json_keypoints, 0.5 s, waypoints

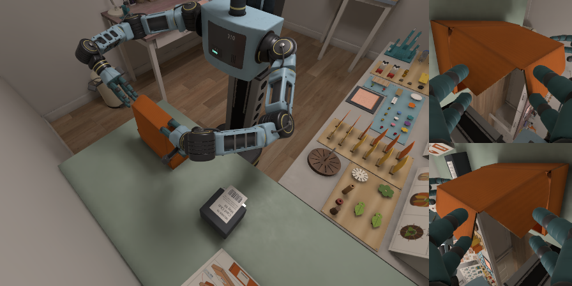R 527 -134 208, -8 77 -63, -15 -64 -76, 69, tips 19 -43 131, 19 43 131, -19 43 131, -19 -43 131. L 537 134 207, -13 -76 -64, 10 -65 75, 69, tips 18 43 131, 19 -42 131, -19 -43 131, -19 43 131. Base. Camera 757 514 752, -44 -39 -81, -67 74 0
{"right": {"points": [537.2, -226.8, 284.2, 534.0, -106.1, 241.8, 520.7, -162.9, 174.6], "thumb": [18.5, -42.6, 130.9], "index": [18.6, 42.6, 131.0], "middle": [-18.6, 42.7, 130.9], "ring": [-18.6, -43.2, 131.1]}, "left": {"points": [552.2, 224.8, 283.6, 541.0, 104.6, 240.8, 532.2, 162.5, 173.6], "thumb": [18.3, 43.0, 131.1], "index": [18.6, -42.4, 131.4], "middle": [-18.6, -42.8, 131.2], "ring": [-18.6, 43.2, 131.1]}, "base": [0.0, 0.0, 0.000]}

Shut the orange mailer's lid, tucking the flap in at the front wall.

{"right": {"points": [531.6, -186.0, 265.3, 531.0, -65.2, 222.3, 520.0, -123.1, 154.2], "thumb": [18.5, -43.4, 130.5], "index": [18.6, 43.5, 130.6], "middle": [-18.6, 42.3, 130.7], "ring": [-18.6, -43.1, 131.2]}, "left": {"points": [544.9, 184.4, 264.4, 535.7, 64.3, 221.3, 530.3, 122.0, 153.6], "thumb": [18.3, 43.1, 131.1], "index": [18.6, -42.5, 131.1], "middle": [-18.6, -42.7, 131.1], "ring": [-18.6, 43.3, 130.3]}, "base": [-0.1, -0.1, -0.001]}
